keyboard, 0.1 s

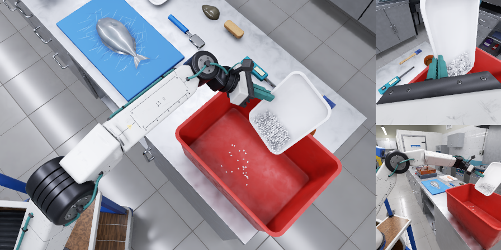R 227 806 397, 89 43 -13, 0 -28 -96, 2. Camera 1127, 0 93 36, 100 0 0

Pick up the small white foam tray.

> a4 r3 s3 i2 l3 x2
